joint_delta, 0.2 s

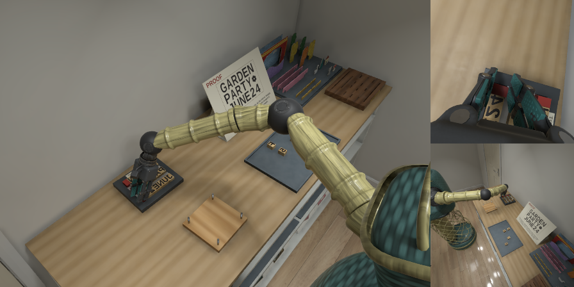R joints 96 24 63 72 -54 -54 -59, 903 -21 60, -1 42 -91, 100 3 0, 31. Torso joints 698. Base. Camera 124 343 1149, 50 -50 -71, -70 -71 1

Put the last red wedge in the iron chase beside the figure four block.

R497499499498500502498492 B500500500
